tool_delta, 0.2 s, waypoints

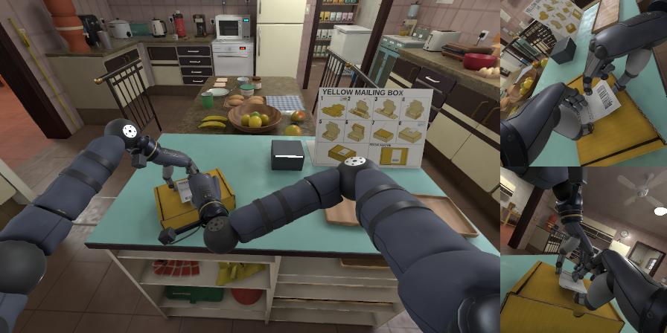R -165 437 418, -39 70 60, -17 -69 70, 24, tips 14 16 124, 15 68 126, 6 42 71, -10 40 61, -22 40 56. L -208 455 458, 0 100 -7, -87 -3 -49, 34, tips 15 -22 125, 21 -72 125, 4 -70 124, -12 -73 122, -28 -74 109. Base. Head -19 40. Camera 535, 0 64 77, 100 0 0

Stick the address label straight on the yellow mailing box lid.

R500501500500500500502t502499500i500500500m500500502r500501502l501499503 L500502512497502500507t500500500i500496501m500491504r500500500l500500500 B500500500
